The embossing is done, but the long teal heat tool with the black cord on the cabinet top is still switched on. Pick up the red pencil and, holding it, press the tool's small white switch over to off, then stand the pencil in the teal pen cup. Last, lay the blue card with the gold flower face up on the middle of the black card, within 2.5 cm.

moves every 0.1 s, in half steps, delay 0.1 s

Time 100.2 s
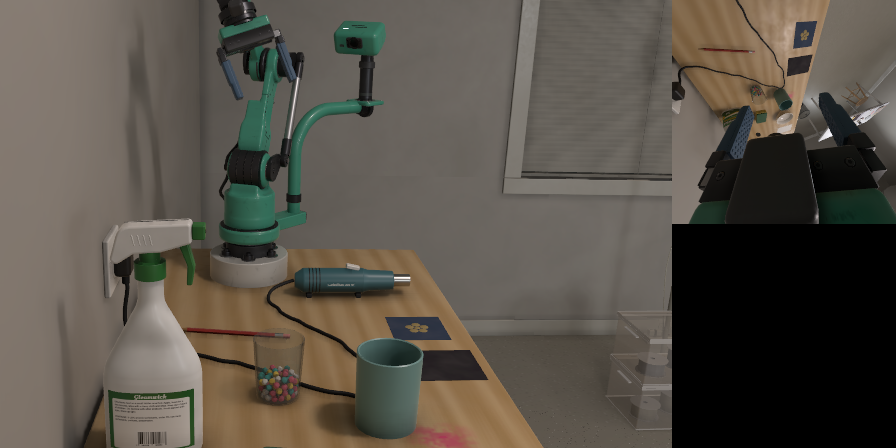C516 R474530540540589478589469533076

hold
R497504493500498500500
R492512479499492503493
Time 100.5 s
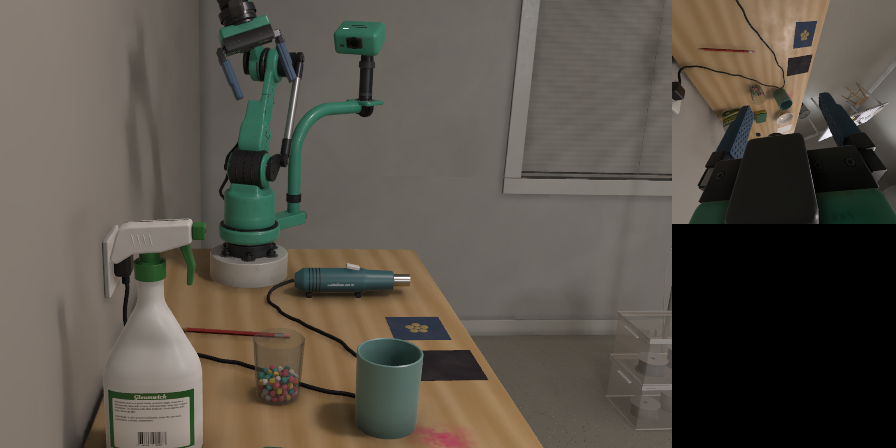C516 R474530540540589478589469533076

R486526458496484506500
R481542437493476509494
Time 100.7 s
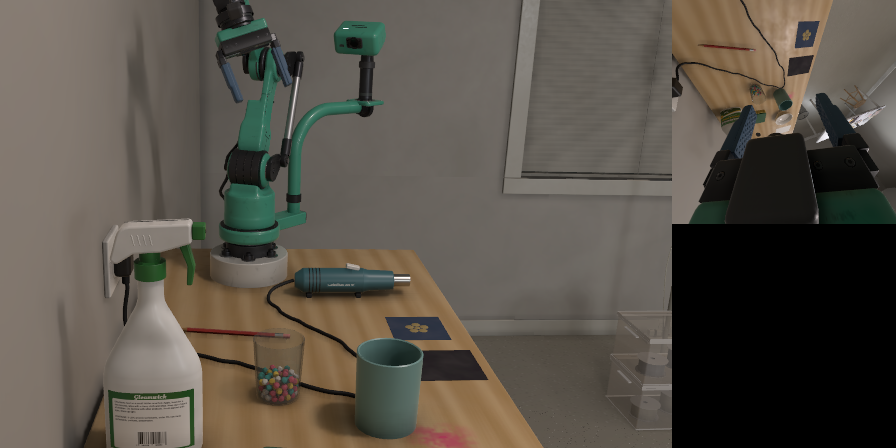C516 R472533536539590479587471539069

R475556428493470511500
R473568427493468511494
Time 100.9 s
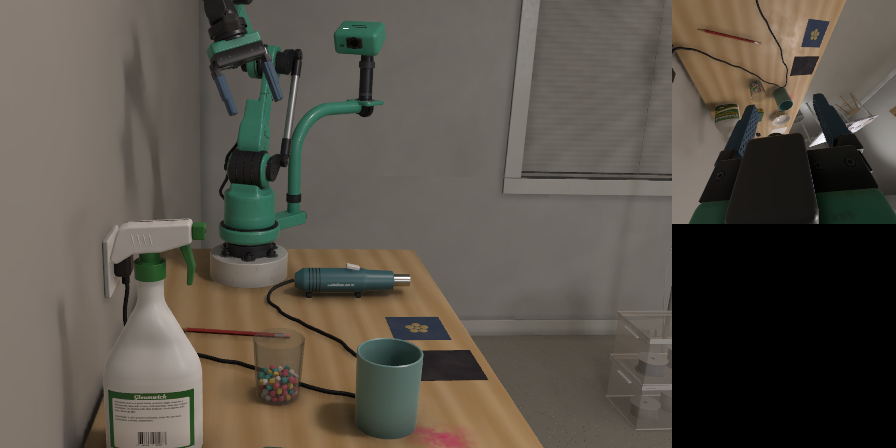C516 R470539527538591481583475549063

R475576433492466512500
R478582440492466512494
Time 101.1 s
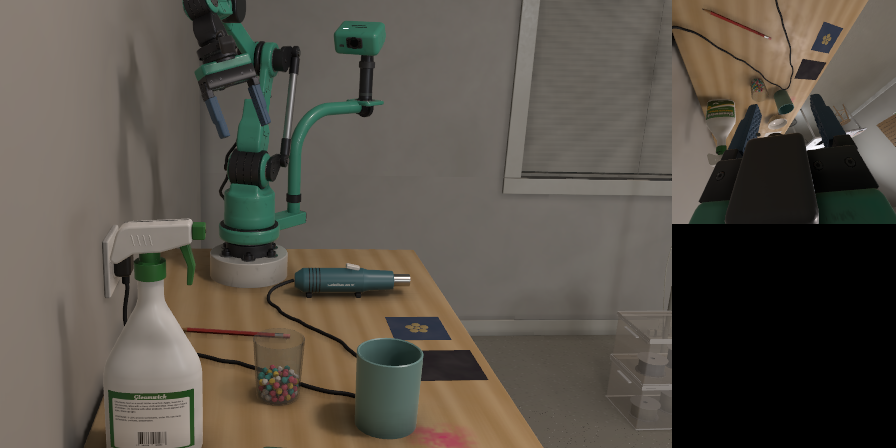C516 R467547520536592484577480561057

R478588448493466509500
R479592456493466509494
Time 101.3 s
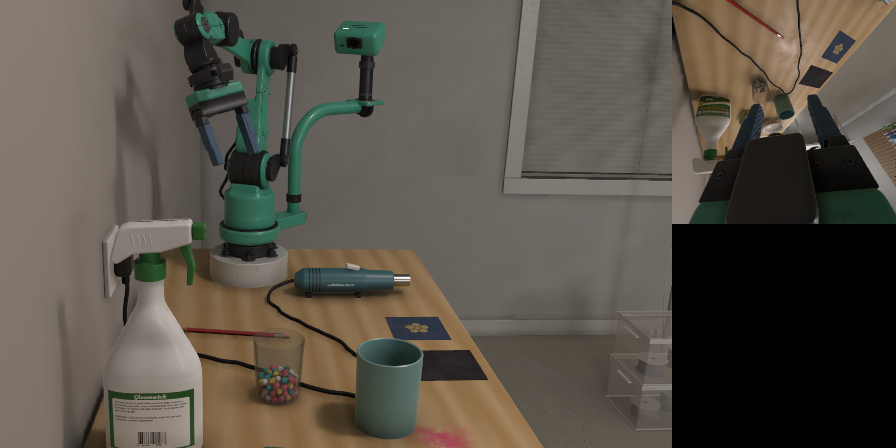C516 R465557514535593486569485571051

R481596467493464511500
R483598478493464511494
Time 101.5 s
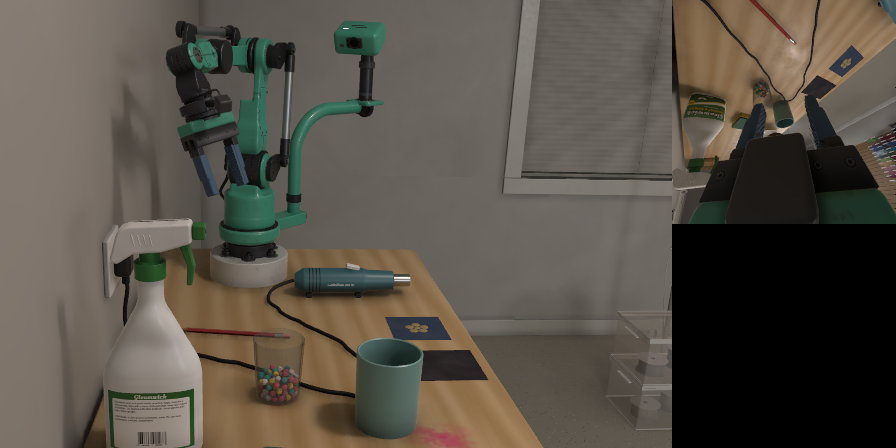C516 R463568510533594488559489580045

R485596489495464508500
R488598496495464508494
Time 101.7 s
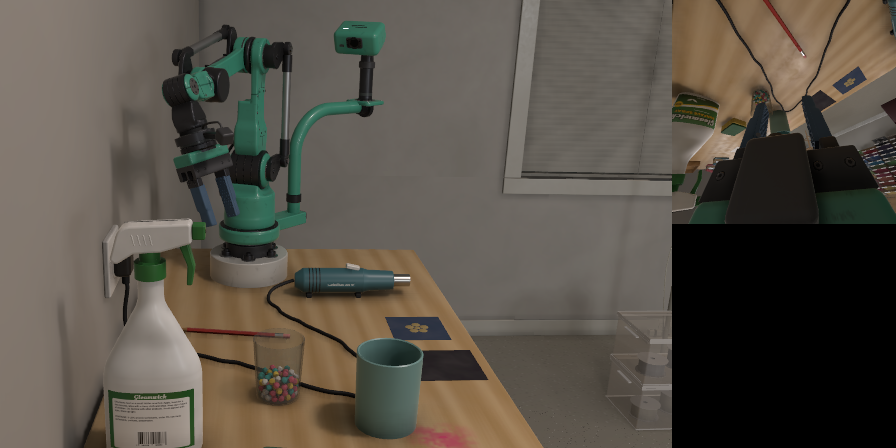C516 R461579509532594491547493588039

R492596507495464508500
R494594517496464508495
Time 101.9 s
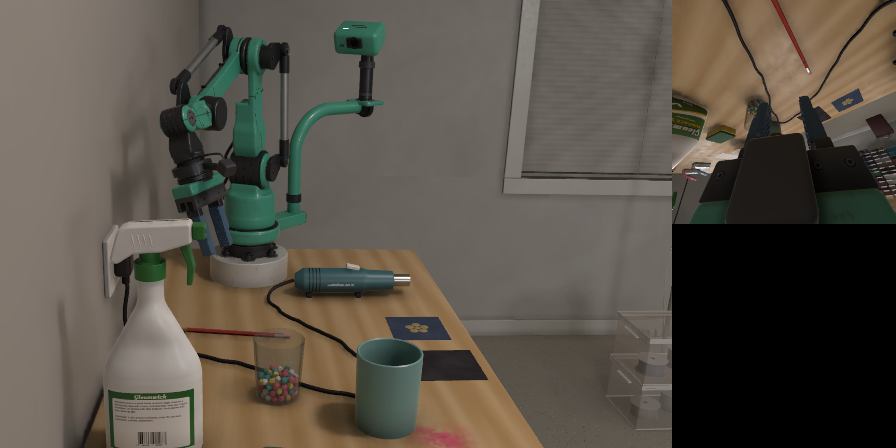C516 R460590509530595493535496594033

R495586526496464506500
R497578533496466506500
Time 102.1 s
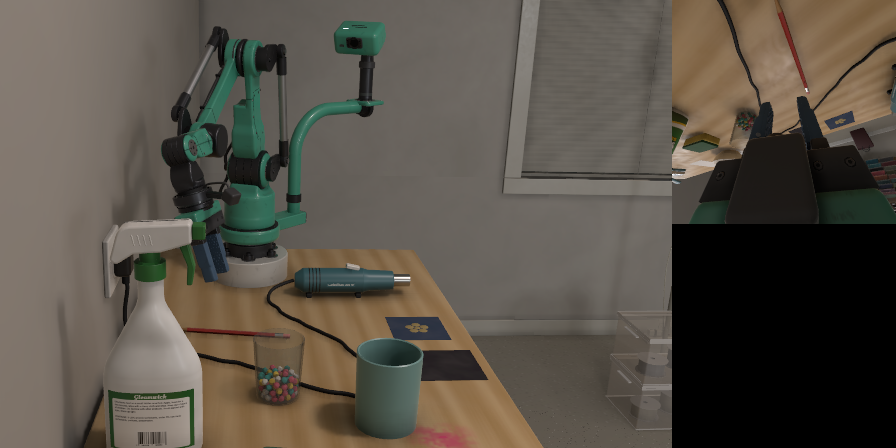C516 R459600512528596495522498598028

R499560530498472505500
R500540523500480504500
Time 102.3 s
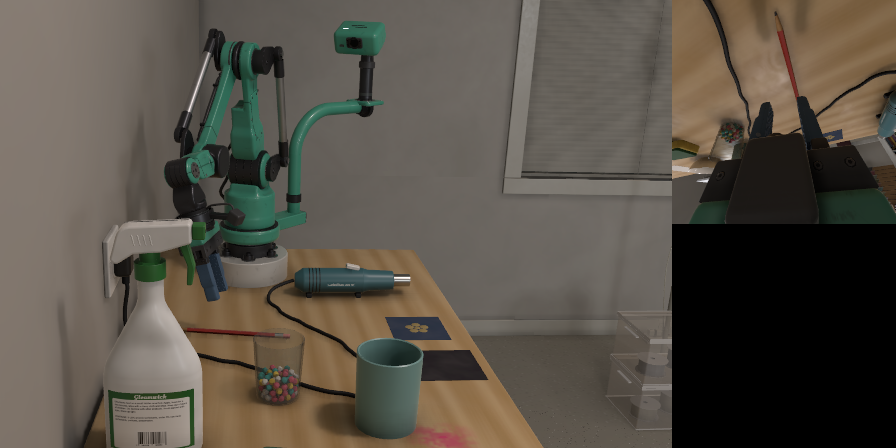C516 R459607515527596497511500599028

R499522515499490503500
R500508506500496500497
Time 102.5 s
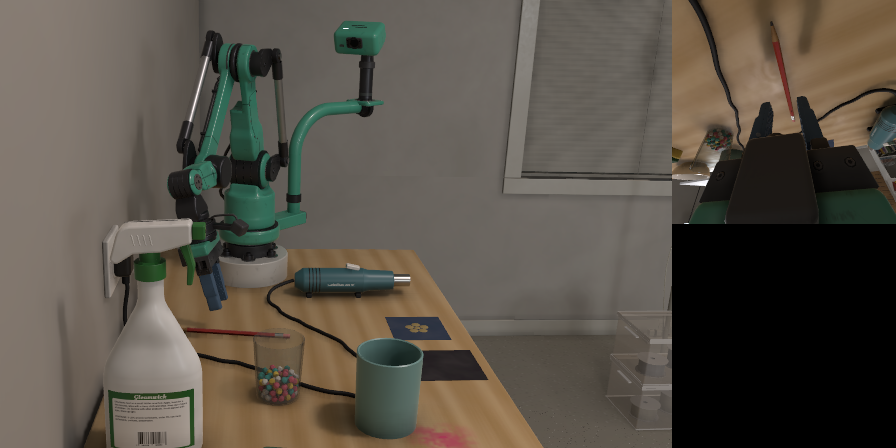C516 R459609517526597498506500600028

R500500500500500500500
hold
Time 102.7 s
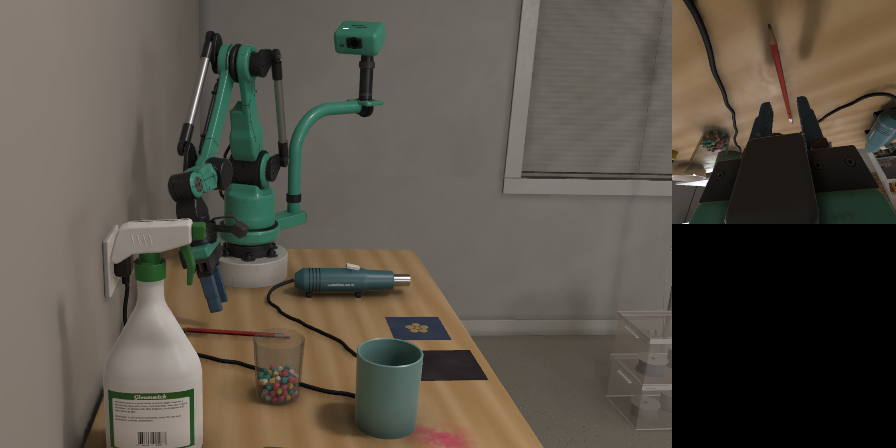C516 R459609517526597498506500600027

hold
hold
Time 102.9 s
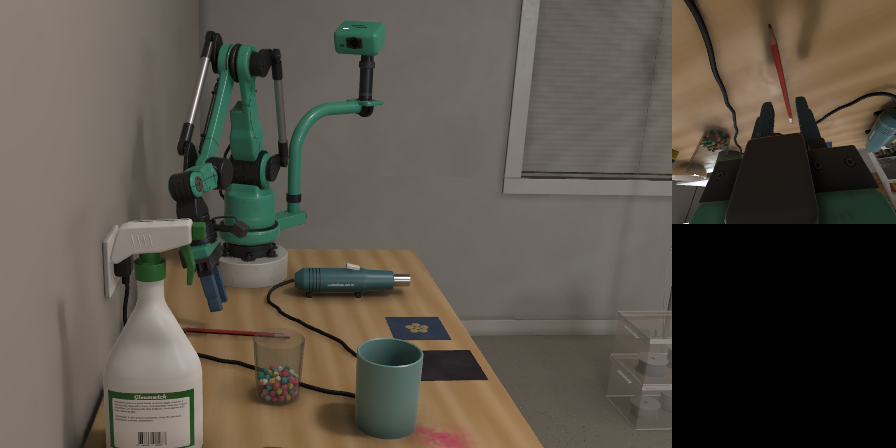C516 R459609517526597498506500600025

R500508500
R500518500
R502530499
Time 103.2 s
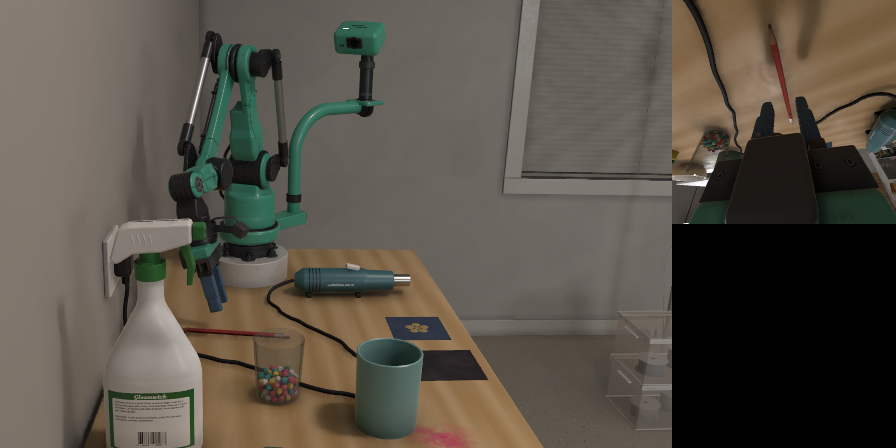C516 R459611517526597498506500600025

R502538499
R502536499
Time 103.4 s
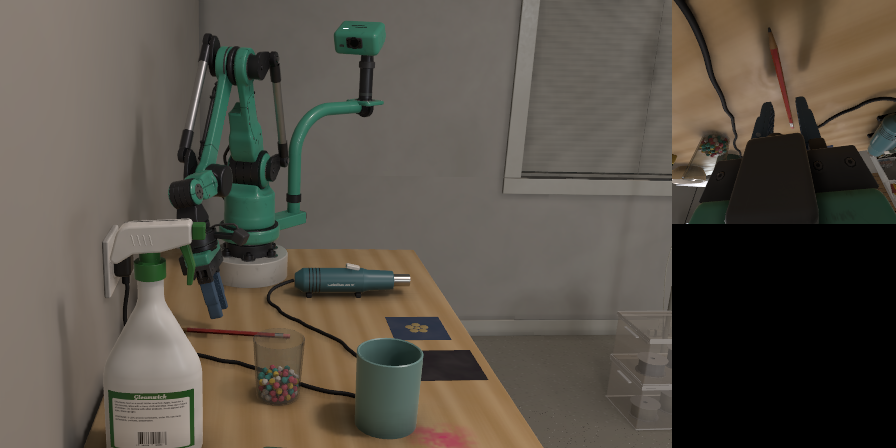C516 R459614517526597498506500600025

R500530500
R500520500
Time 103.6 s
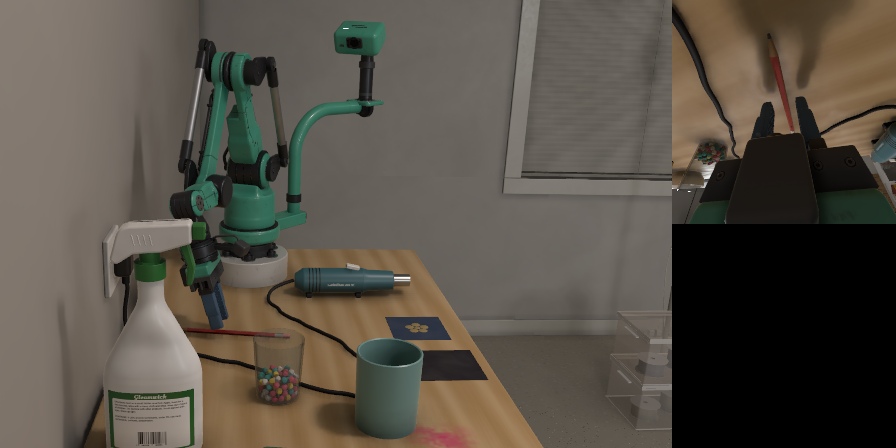C516 R460618517526597498506500600025

R500510500
hold
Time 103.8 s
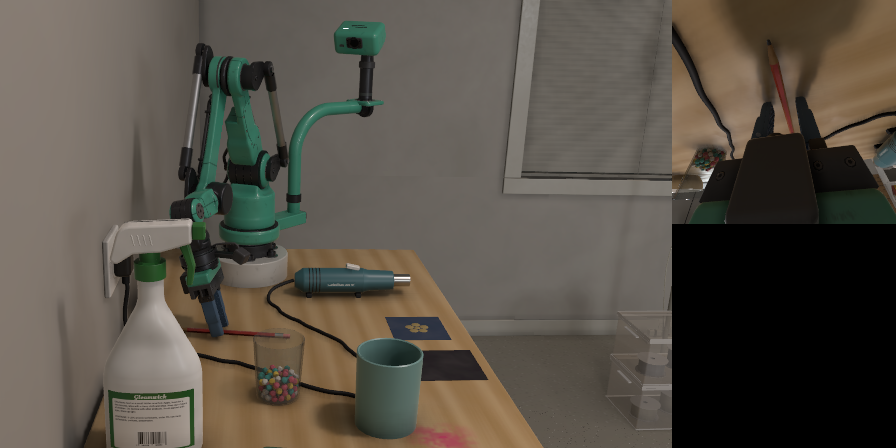C516 R460620517526597498506500600025

hold
R500500500500500500475
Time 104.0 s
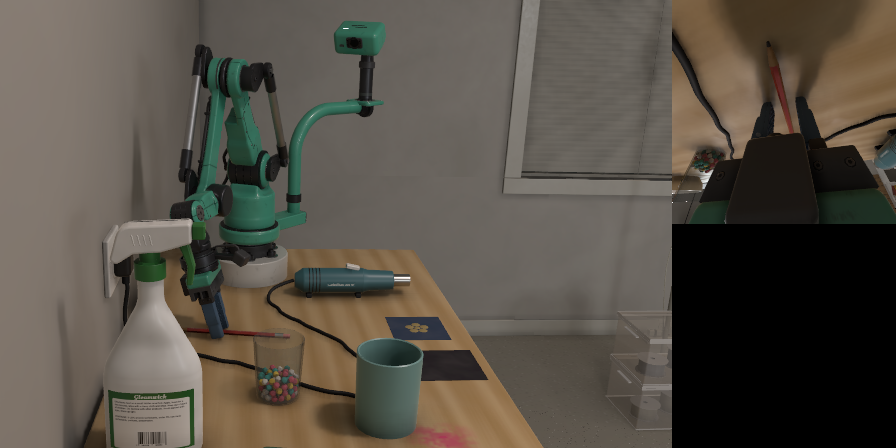C516 R460620517526597498506500600025

hold
hold
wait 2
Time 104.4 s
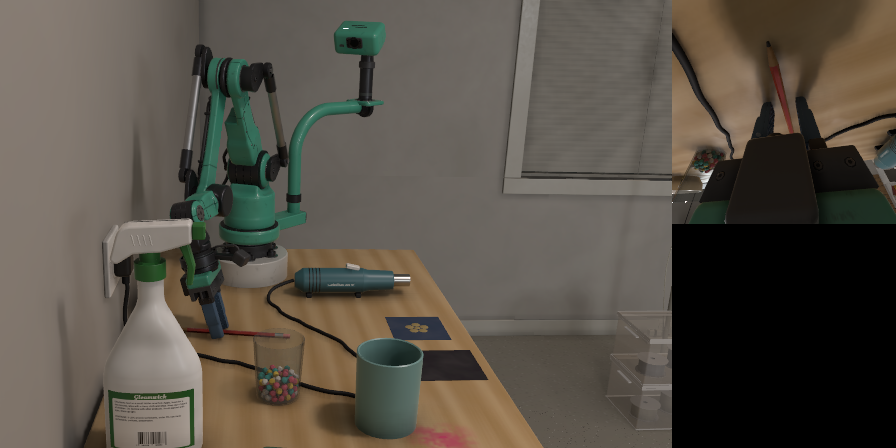C516 R460620517526597498506500600007

hold
hold
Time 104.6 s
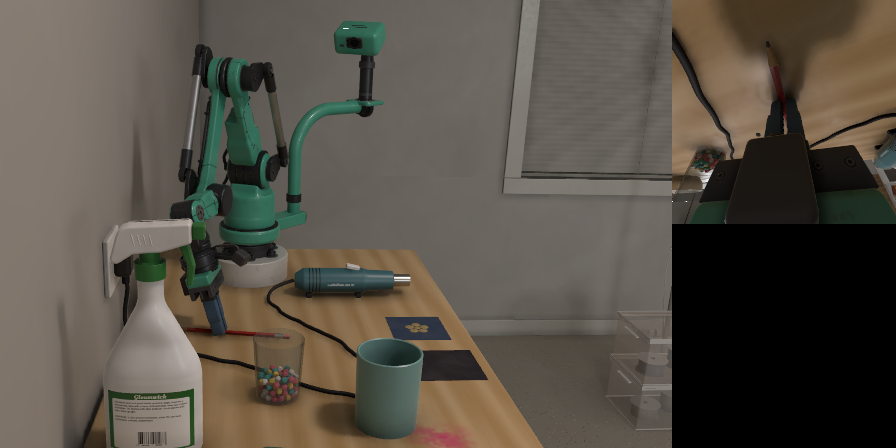C516 R460620517526597498506500600005

hold
R500486500
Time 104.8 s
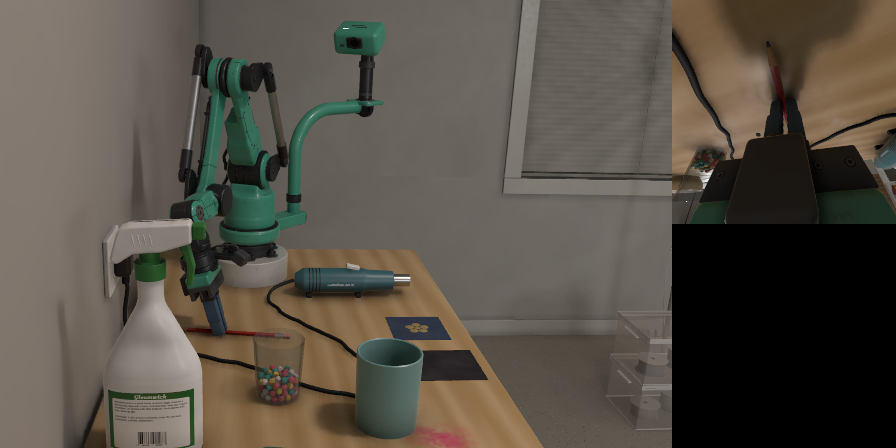C516 R460620517526597498506500600005

R502470499501498502500
R511460502502492506500
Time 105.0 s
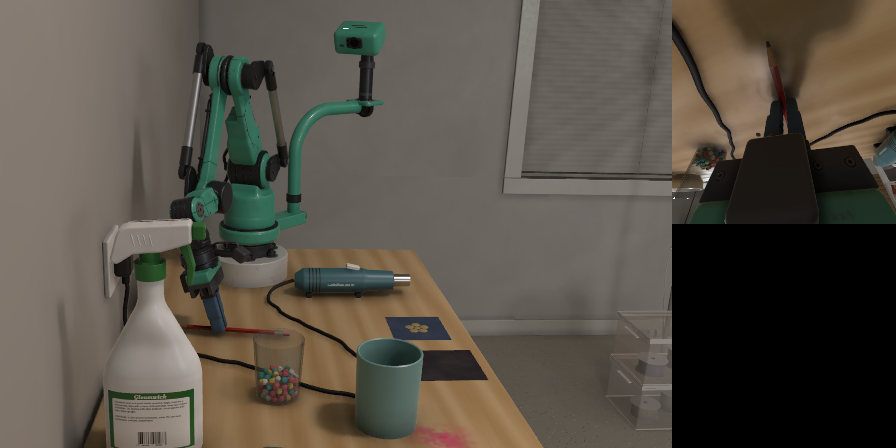C516 R460617517525597499506500600005

R522456507504486509500
R532464511505480513500
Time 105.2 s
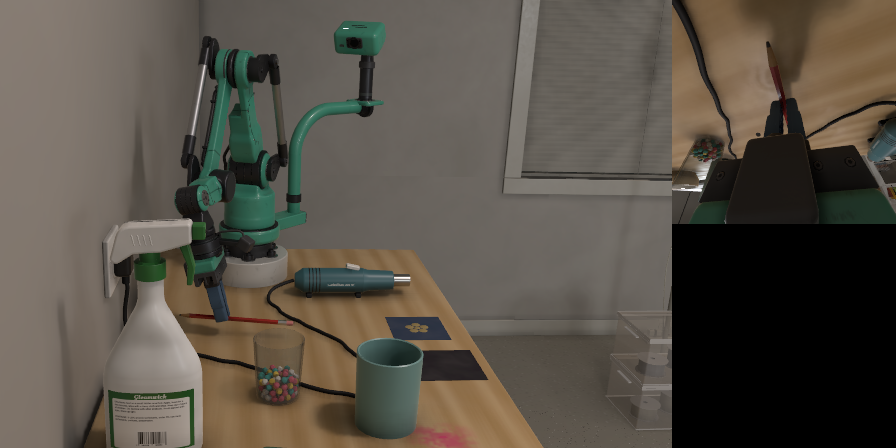C516 R462612518522598501501499600005

R540474515506474517500
R543478518505472519500
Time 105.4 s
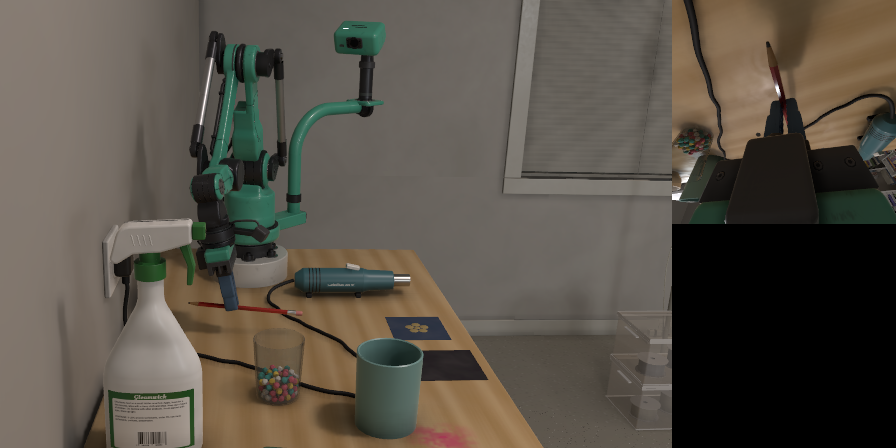C516 R466609519515599505491496600005

R541478519503470520500
R539478519501470521500
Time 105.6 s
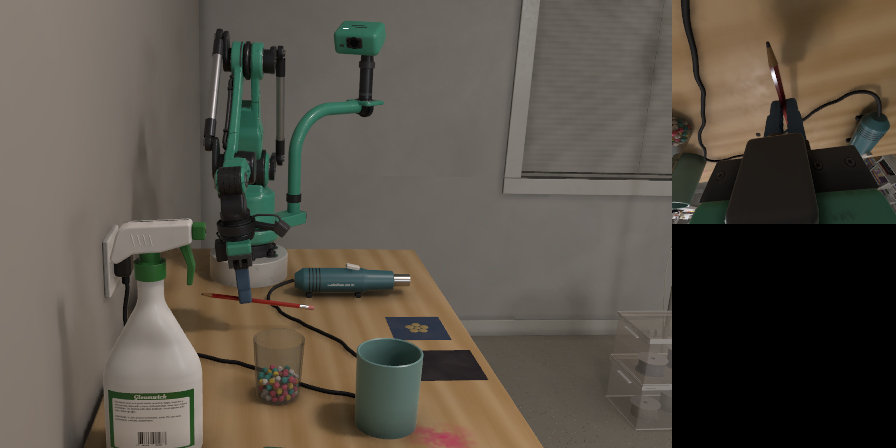C516 R471607521507599508480494598005

R540478521502470523500
R536476523500472522500
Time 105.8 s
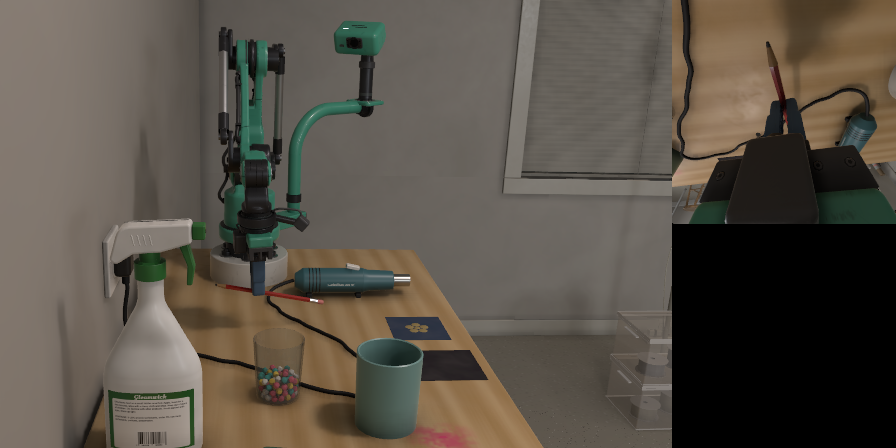C516 R475604524497600508470491595005

R534474523498470522500
R532474522495470521500
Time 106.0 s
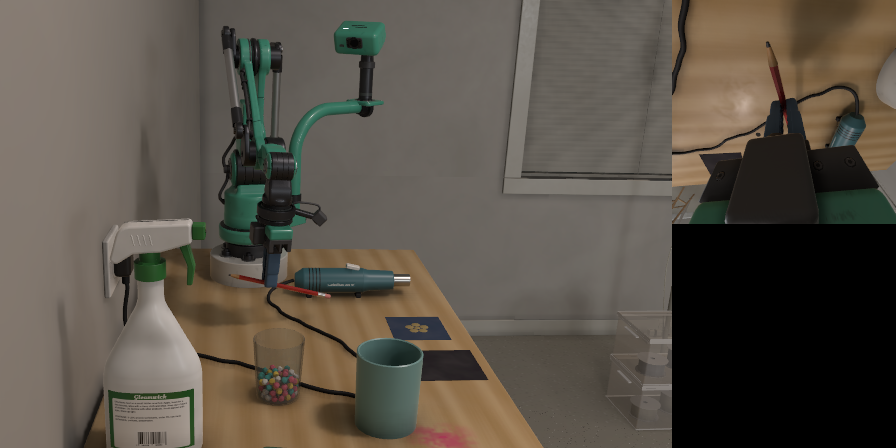C516 R479601526487599506460489591005

R532472522493470520500
R530472523493472520500
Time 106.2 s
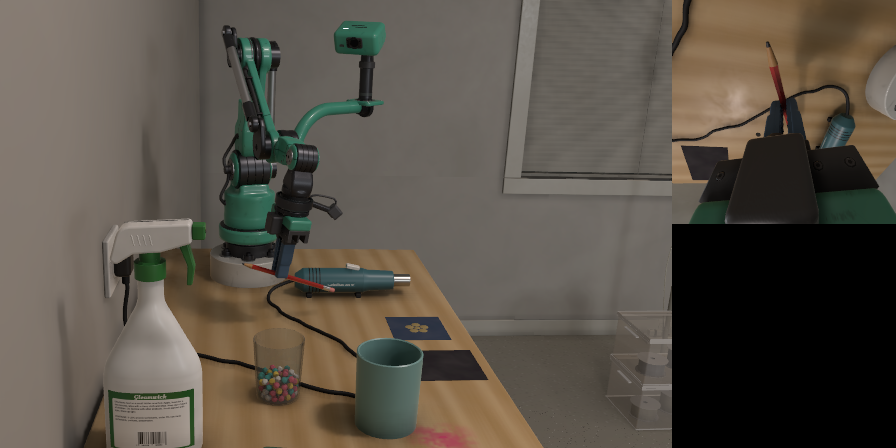C516 R483598529479598501451488586005

R528470524491470521500
R526468524490470519500
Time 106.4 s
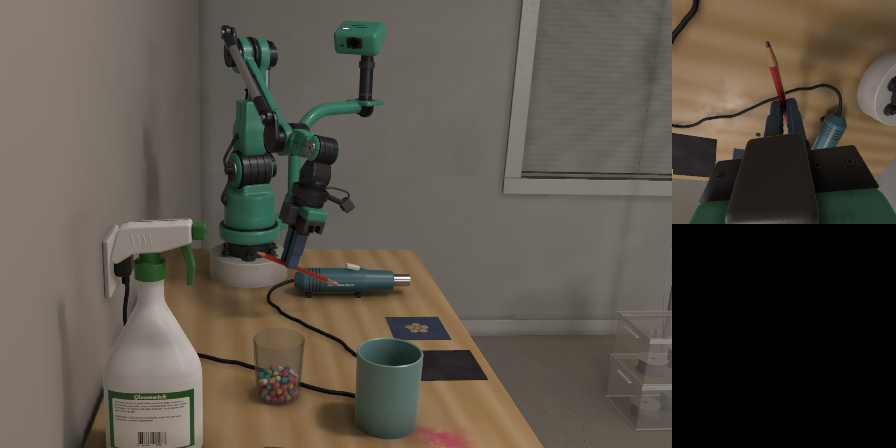C516 R486595531472596495442487581005

R526468524487470518500
R524466523485472518500
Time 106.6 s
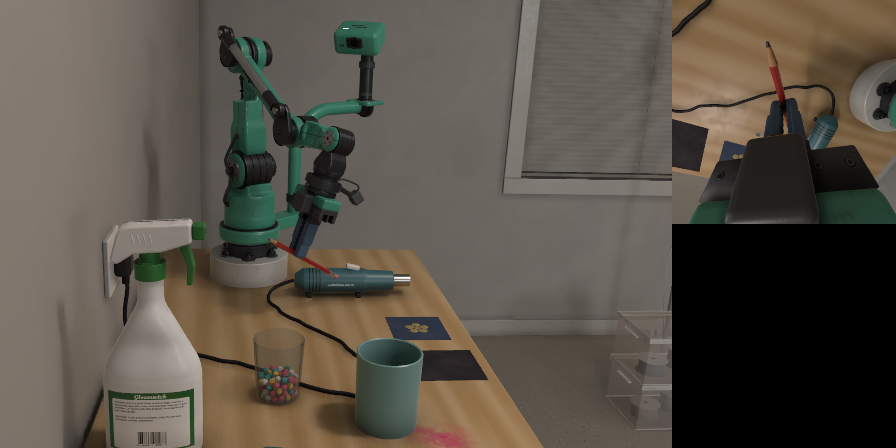C516 R489591534466593487434487574005

R523466521485472516500
R524466523484470515500
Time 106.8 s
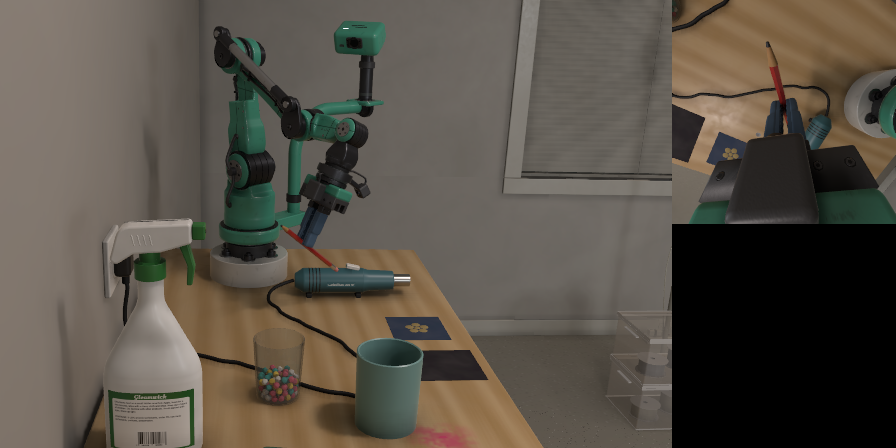C516 R491587536462590478428486568005

R522464524482470515500
R519464523481472511500
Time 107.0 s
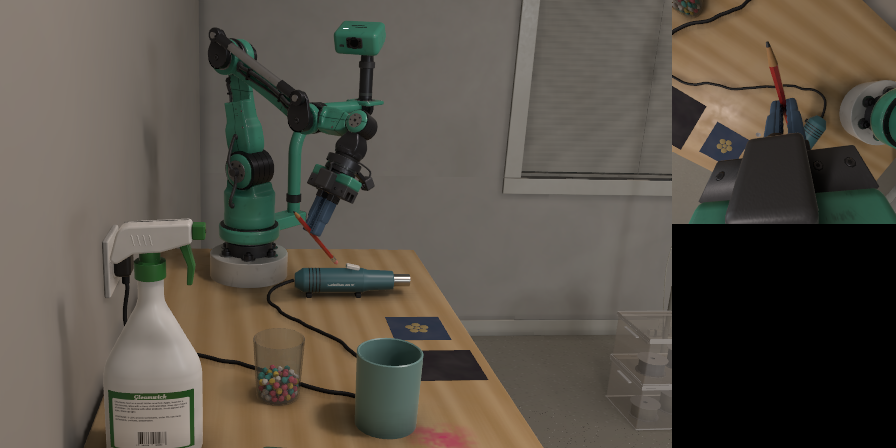C516 R494583539460586467421486560005

R519464523482472509500
R520464525480472510500
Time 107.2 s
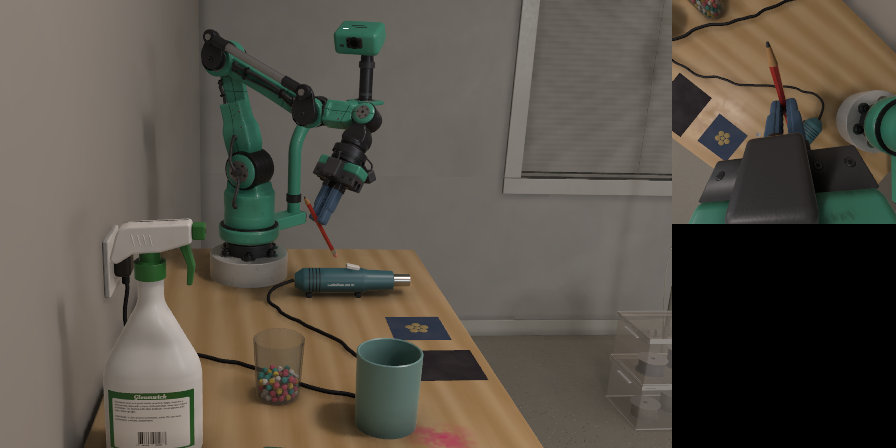C516 R496579542462581457415488552005

R520468525478472508500
R524478523479470506500
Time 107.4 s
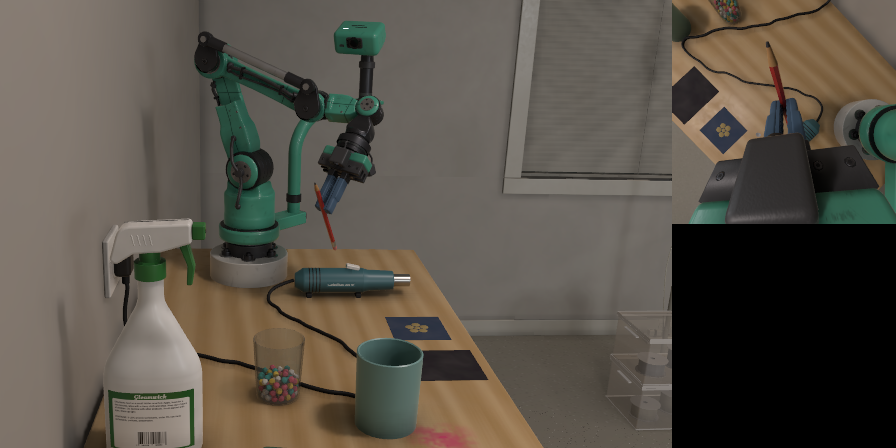C516 R498575545464576446411489543005

R526490522478470504500
R526502524477470502500
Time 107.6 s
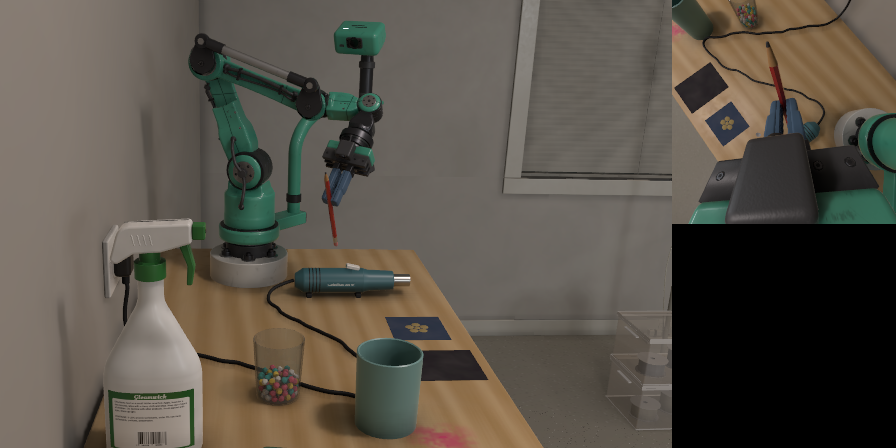C516 R501574547470570436406491533005

R527510526477472500500
R526512529478472498500
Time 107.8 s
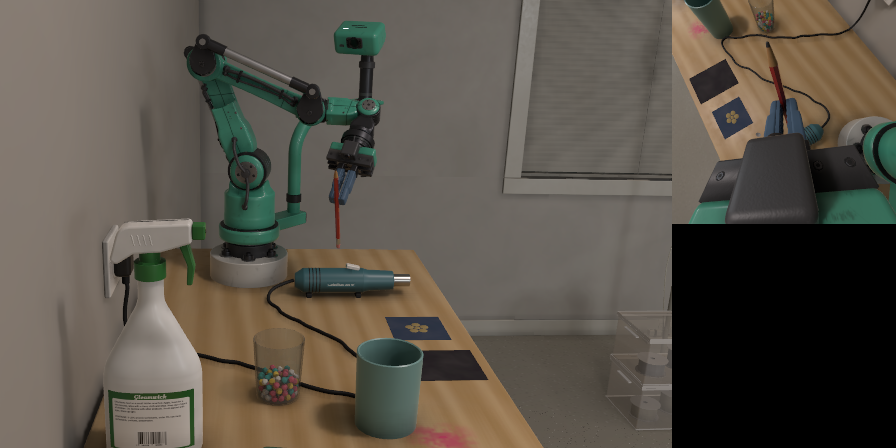C516 R504575550477564427403493524005

R522510530480472497500
R519508527479472495500
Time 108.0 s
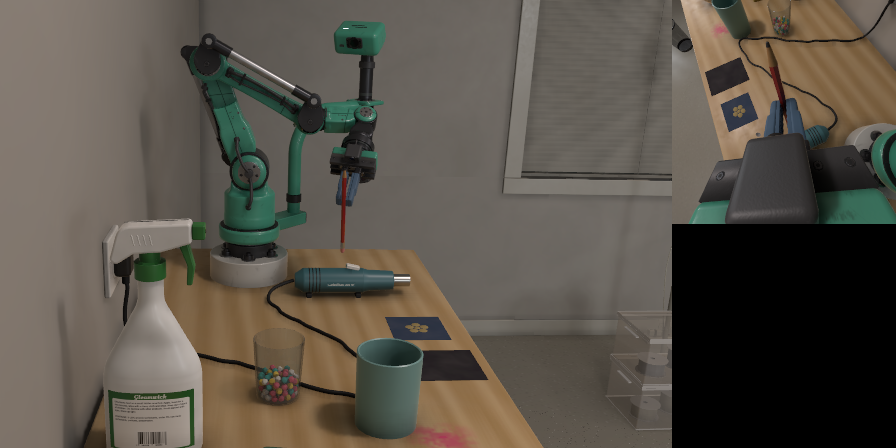C516 R506576553487558420401496513005

R516506526481474494500
R510504522486480497500
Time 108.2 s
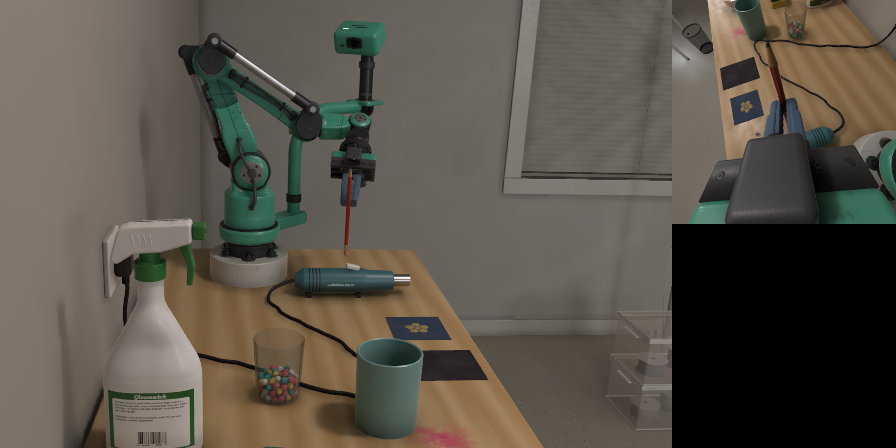C516 R508577556497552414400499503005

R505502513492488496500
R502500506
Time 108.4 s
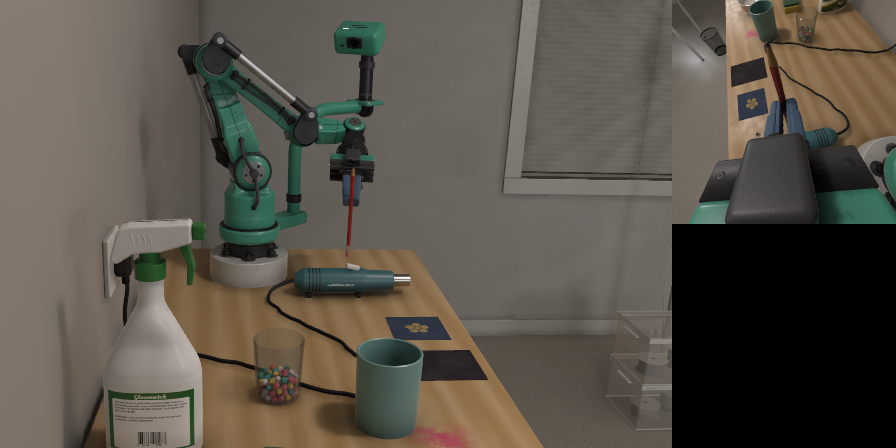C516 R509577558502549413400500498005

R501500502
R500500500500500500500
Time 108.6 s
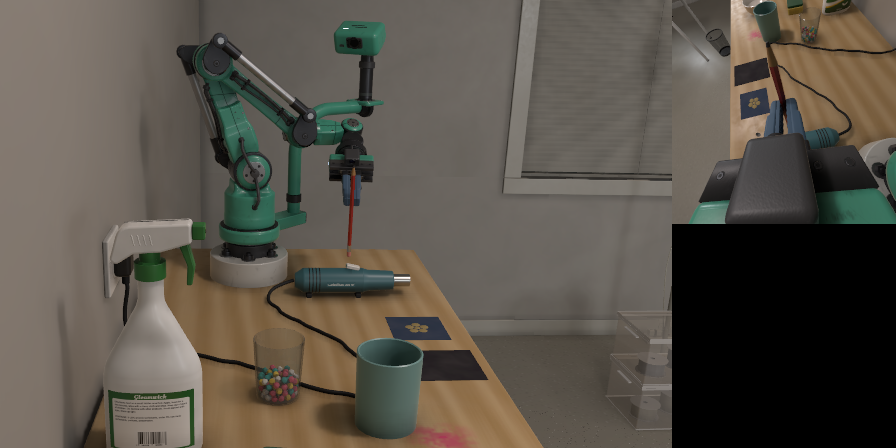C516 R509577558502549413400500498005

hold
R500502500
R502504499
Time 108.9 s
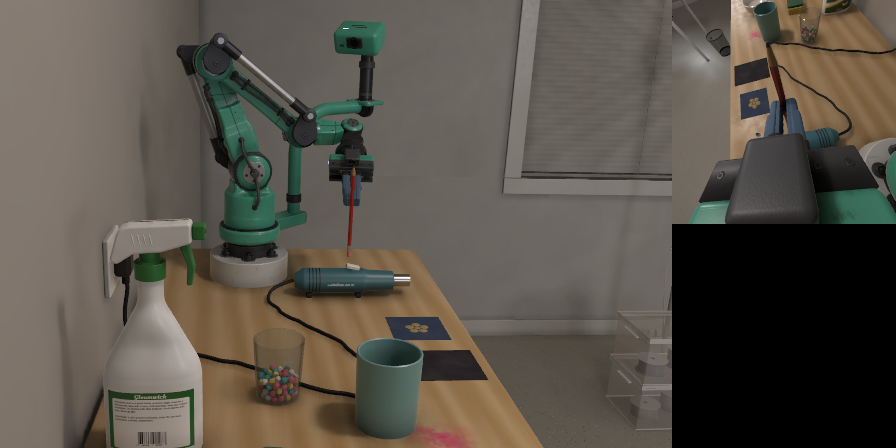C516 R509577558502549413400500498005

R502508499
R500514500
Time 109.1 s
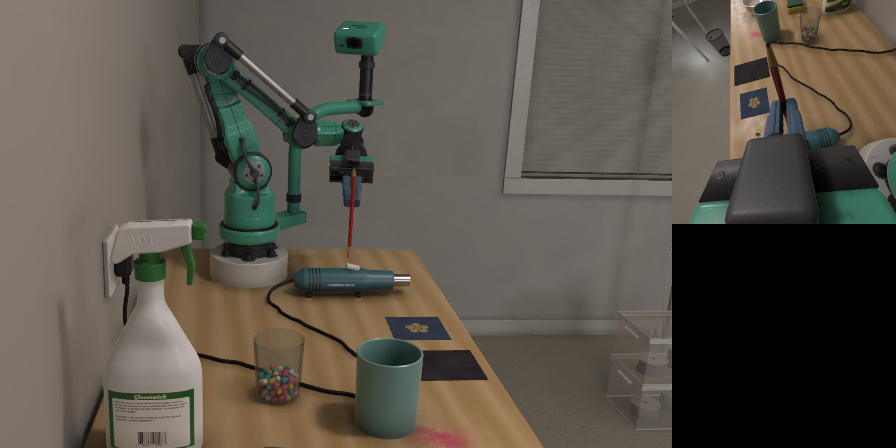C516 R509578558502549413400500498005

R498518501
R500516500
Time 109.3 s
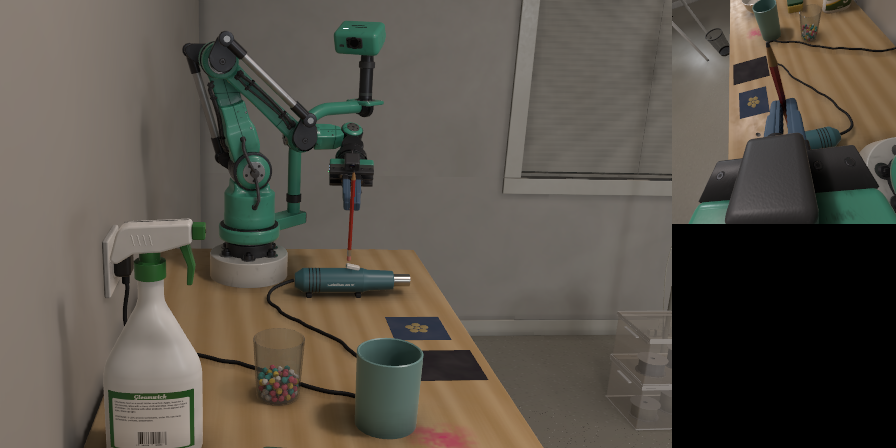C516 R509580558502548413400500498005

R500514500
R500510500
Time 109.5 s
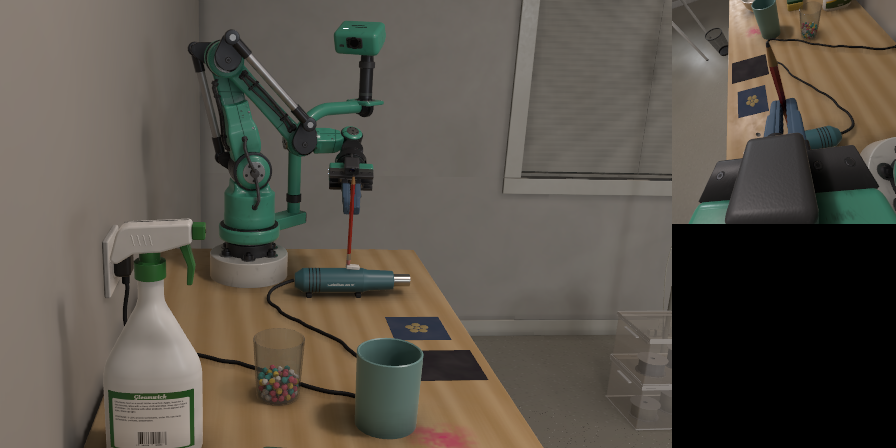C516 R509581558502548413400500498005

R501506502
hold
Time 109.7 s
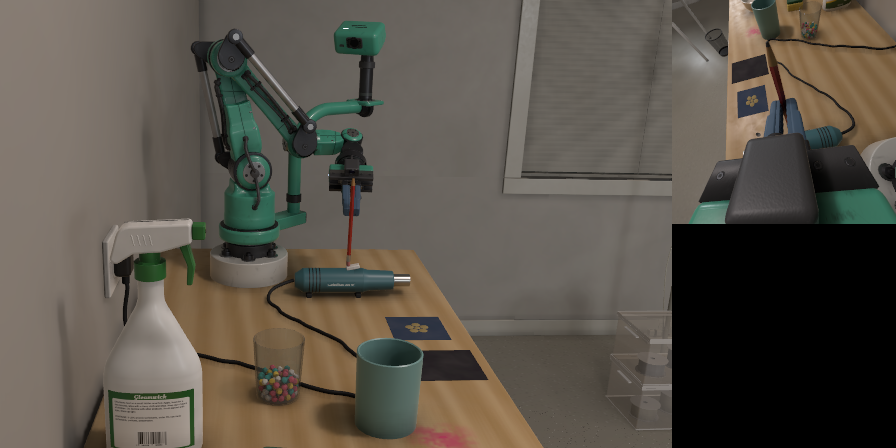C516 R509581558502548412400500498005

R500506500
hold
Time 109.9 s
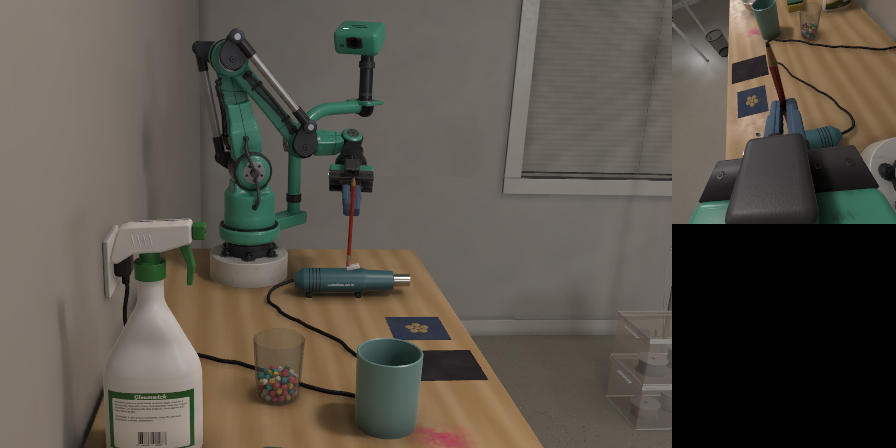C516 R509581558502548412400500498005

hold
R502496499
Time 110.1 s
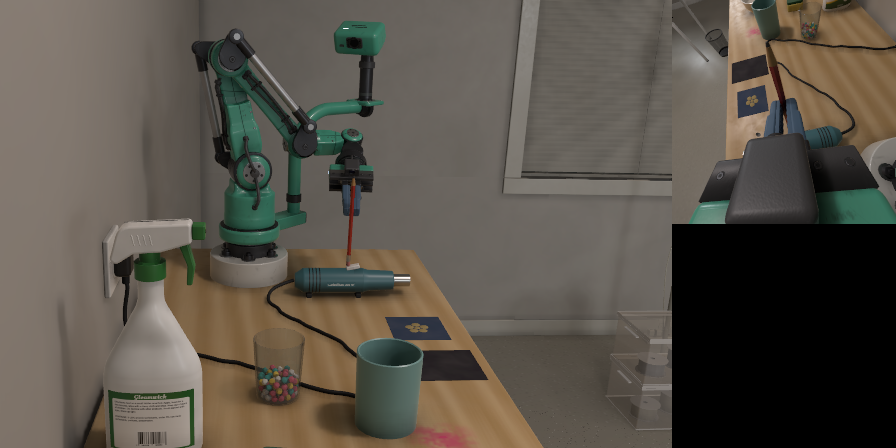C516 R509581558502548412400500498005

R503488501503500501500
R506480500507498506500
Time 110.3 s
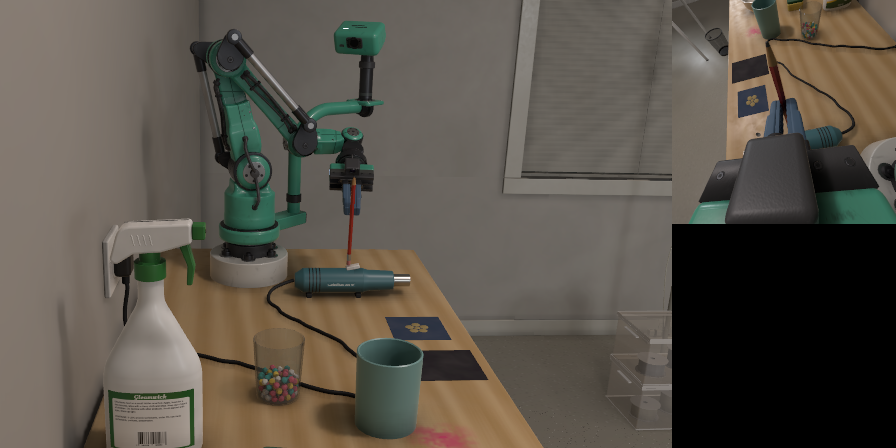C516 R509580558502549413400500498005

R512480498511494513500
R521492494517492517500
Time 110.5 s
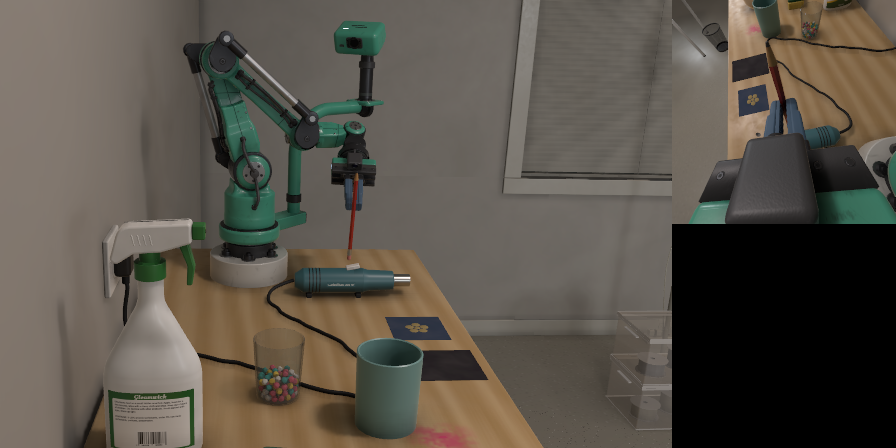C516 R510578558501552415400495496005

R529506493523488521500
R534514494527486522500
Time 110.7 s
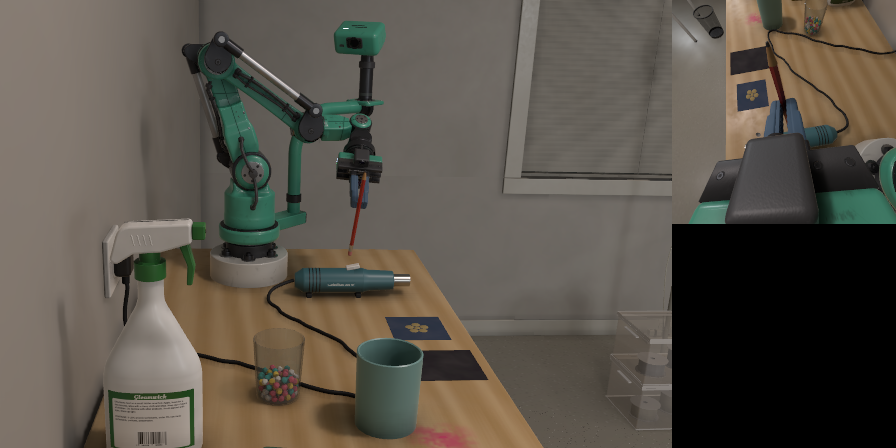C516 R514579557500560420401488491005

R536516493529484521500
R539514490529482519500
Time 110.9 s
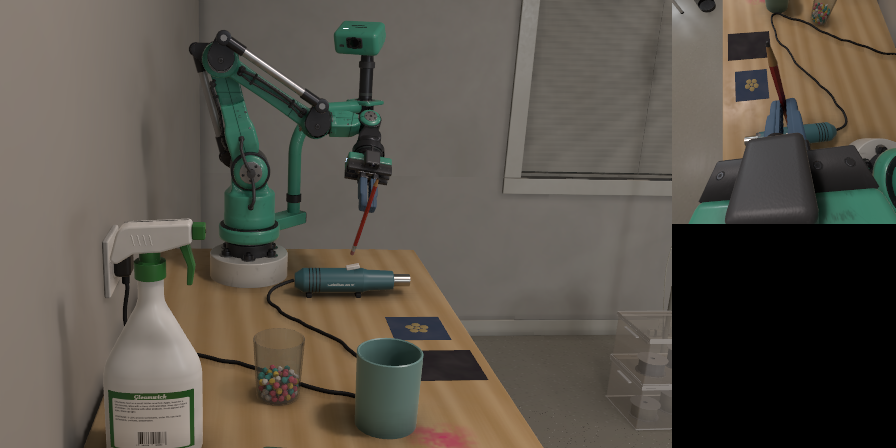C516 R517580556499568427403481484005

R542514486530480517500
R544512481529480510500
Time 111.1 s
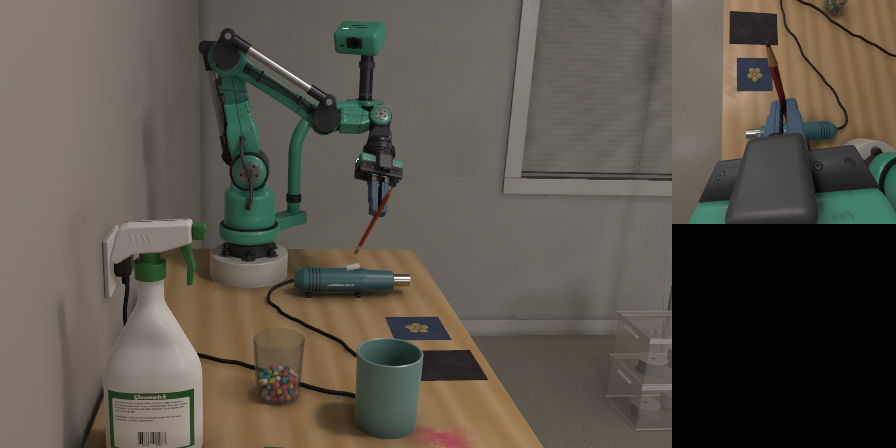C516 R522582555499576435406477474005

R547510478530478506500
R551506472530476501500
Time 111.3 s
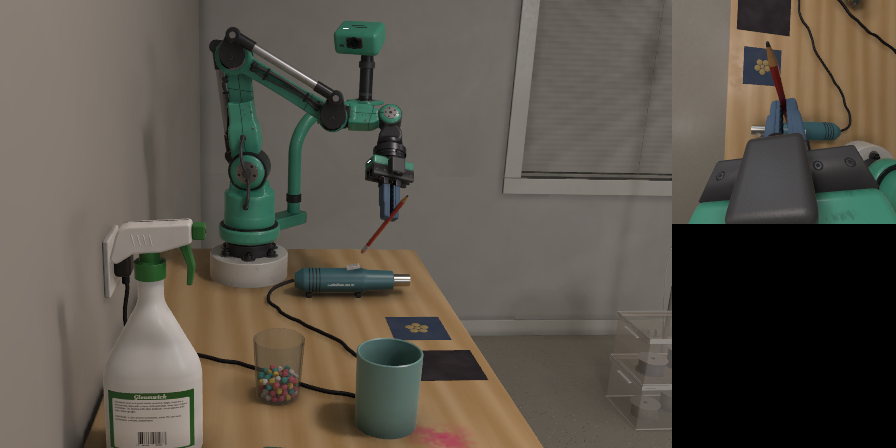C516 R527583553502583444409478464005

R555502464529476498500
R556498456525474493500
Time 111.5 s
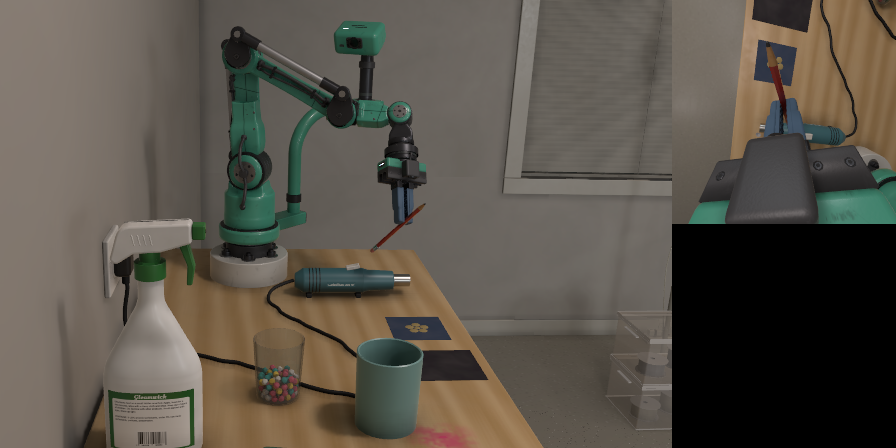C516 R533583549507589454413483454005

R558494444523472487500
R556486428518474480500
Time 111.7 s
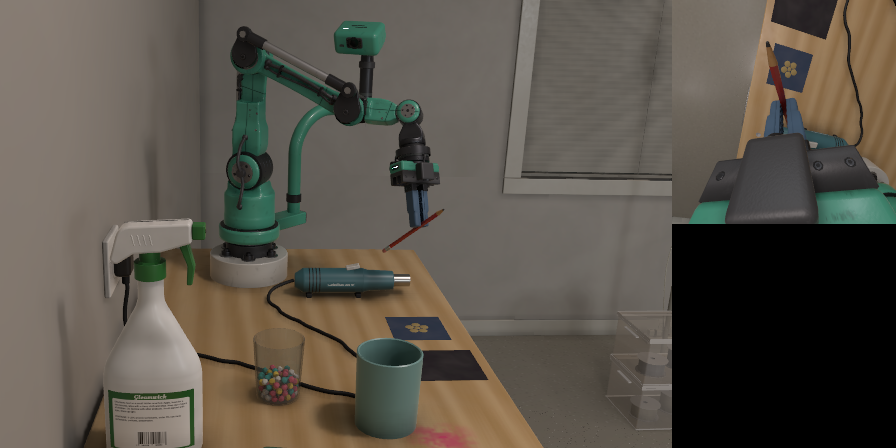C516 R540583543515592464418492444005

R551478419512476476500
R541472410505478473500
